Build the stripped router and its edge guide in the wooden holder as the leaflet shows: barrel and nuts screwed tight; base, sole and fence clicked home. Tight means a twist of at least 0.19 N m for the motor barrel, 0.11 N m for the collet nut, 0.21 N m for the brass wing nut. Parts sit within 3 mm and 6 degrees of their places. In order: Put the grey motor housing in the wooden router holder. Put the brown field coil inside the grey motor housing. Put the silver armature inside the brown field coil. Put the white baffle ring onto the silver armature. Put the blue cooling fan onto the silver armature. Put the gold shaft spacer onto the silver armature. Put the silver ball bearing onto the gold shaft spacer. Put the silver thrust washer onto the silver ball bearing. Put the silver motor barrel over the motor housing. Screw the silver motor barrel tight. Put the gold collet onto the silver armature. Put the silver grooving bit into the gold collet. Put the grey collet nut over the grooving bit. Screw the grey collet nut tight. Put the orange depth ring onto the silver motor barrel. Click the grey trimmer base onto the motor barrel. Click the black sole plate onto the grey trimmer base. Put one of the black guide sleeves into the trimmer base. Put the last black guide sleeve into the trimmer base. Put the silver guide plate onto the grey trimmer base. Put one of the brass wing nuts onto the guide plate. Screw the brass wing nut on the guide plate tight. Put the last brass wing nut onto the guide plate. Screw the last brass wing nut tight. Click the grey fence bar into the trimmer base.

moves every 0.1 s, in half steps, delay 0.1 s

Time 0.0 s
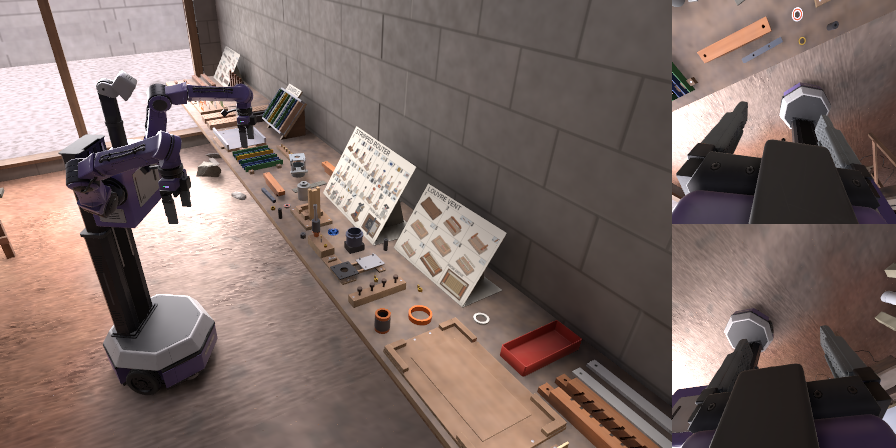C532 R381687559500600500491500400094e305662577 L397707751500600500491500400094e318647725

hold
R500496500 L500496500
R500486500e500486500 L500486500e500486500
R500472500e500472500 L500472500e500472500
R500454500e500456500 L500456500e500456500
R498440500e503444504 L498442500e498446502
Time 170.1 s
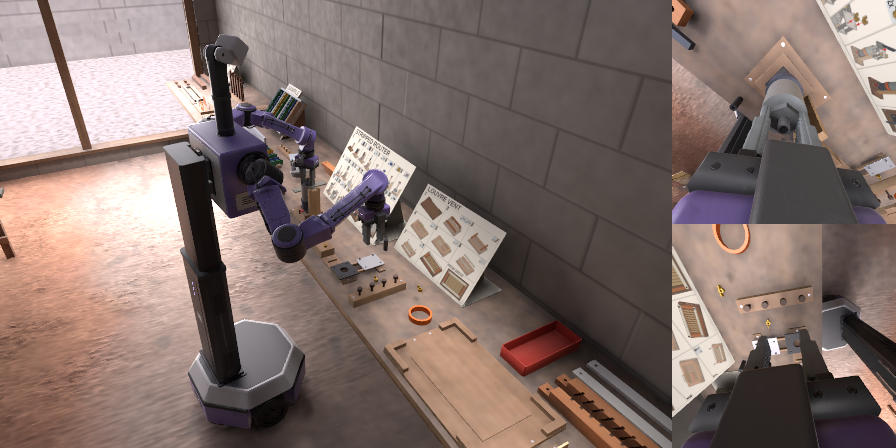C532 R530726581500600500413500451041e466695532 L465744723500600501590500457036e395679767

L500500500500534500500
L500500500500568500500e496512501
L500500500500604500500
L500500500500628502500e498524498
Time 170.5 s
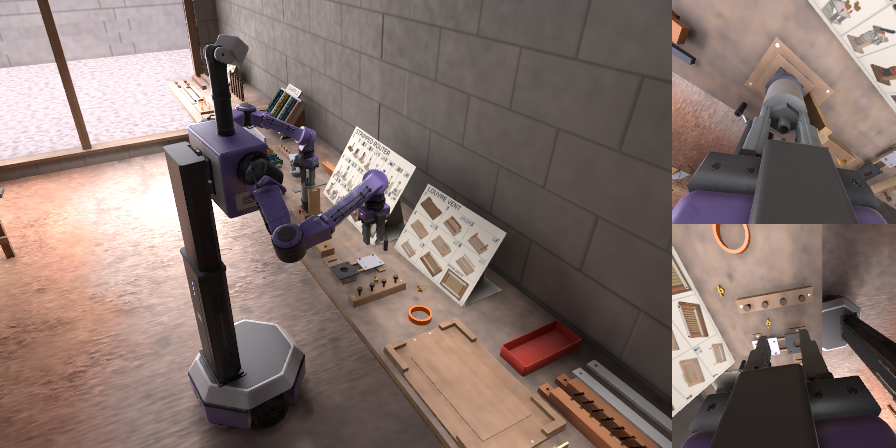C532 R530726581500600500413500451041e466695532 L465744723500600501583500445036e395680767

L500500500500642502500e494532499
L500500500500648502500
L500500500500650502500e497530496
L500500500500650502500
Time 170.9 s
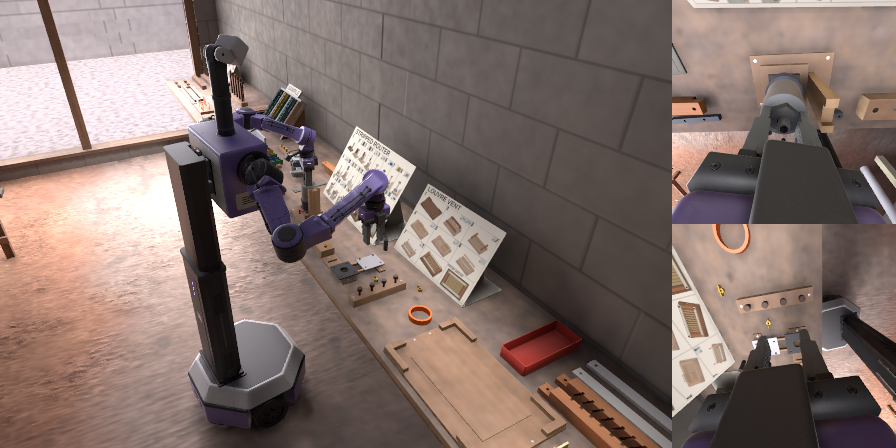C532 R530726581500600500413500451041e466695532 L465744723501600500516500401036e394684767

L500500500500650502500e497526496
L498500500502650502500e499528494
L498500500502650502500
L498500500502650502500e499526494
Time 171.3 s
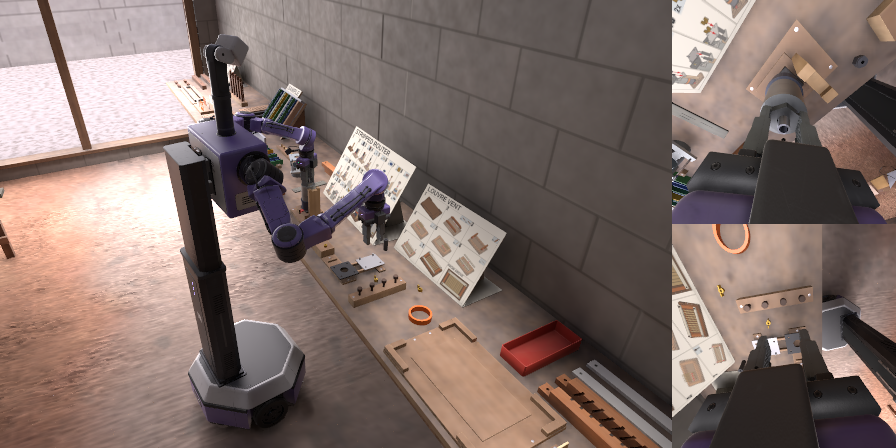C532 R530726581500600500413500451041e466695532 L465744723501600500447500415036e393688767

L498500500502652502500e501530492
L498500500502652502500
L498500500502652502500e501528492
L498500500502650502500
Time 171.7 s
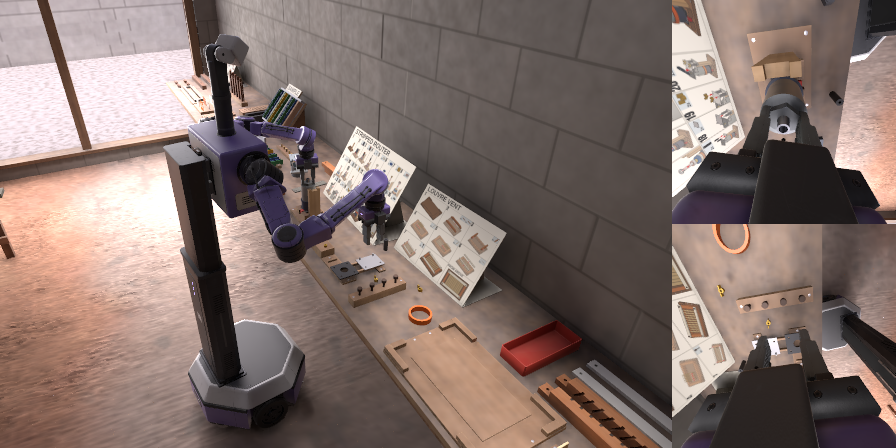C532 R530726581500600500413500451041e466695532 L465744723501600499400500491036e392693766

L500500500502650502500e503530490
L500500500502650502500
L498500500502650500500e500532488
L498500500502650500500
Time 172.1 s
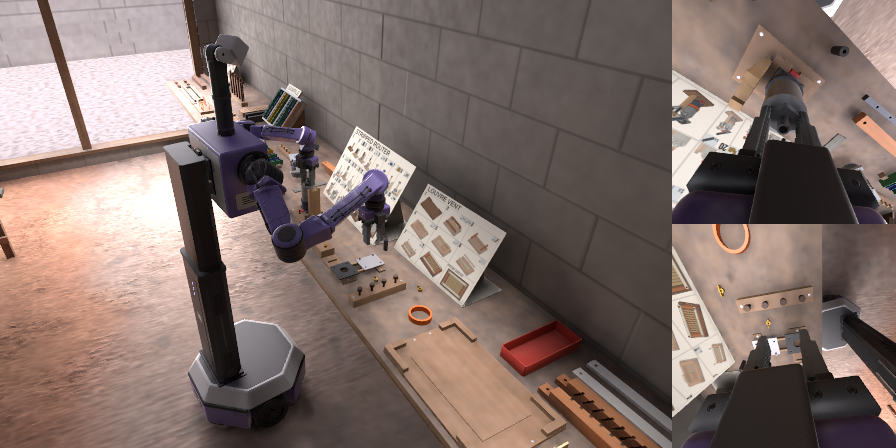C532 R530726581500600500413500451041e466695532 L465744723500600499426500567036e392697765

L498500500502650500500e498532488
L500500500502648500500
L500500500502638500500e500532486
L500500500502622500500
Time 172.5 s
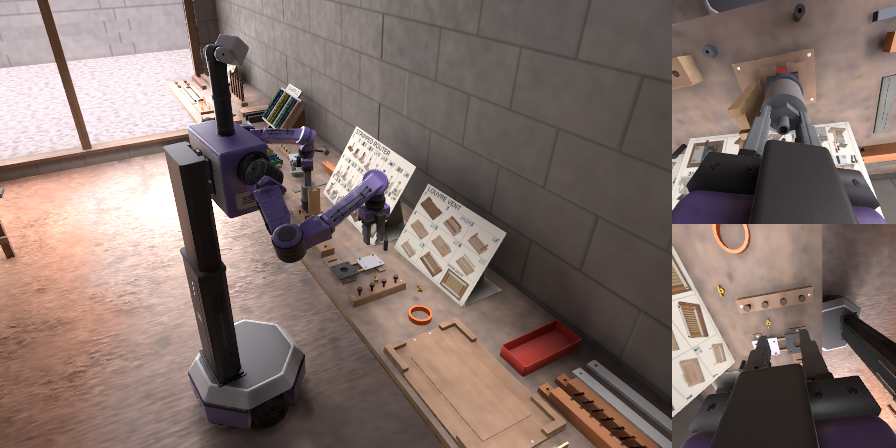C532 R530726581500600500413500451041e466695532 L465744723500600500497500600036e392702763

L498500500502584500500
hold
hold
hold
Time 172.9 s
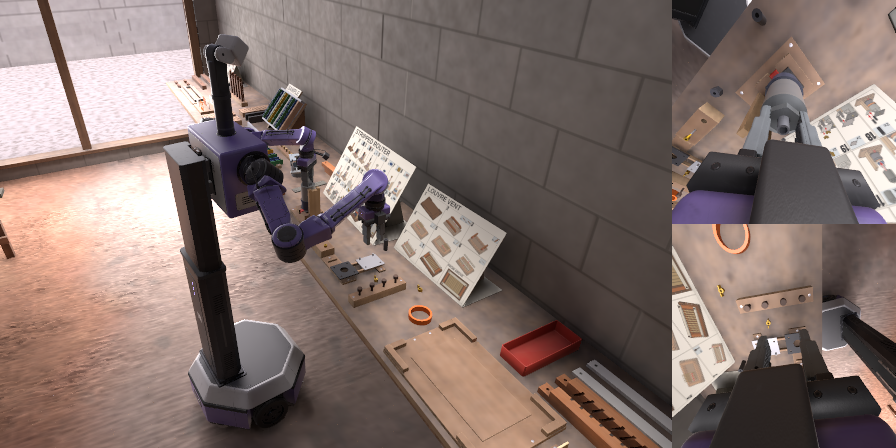C532 R530726581500600500413500451041e466695532 L465744723500600500540500592036e392705761

hold
hold
L500500502500502500516
L500500502500496500500
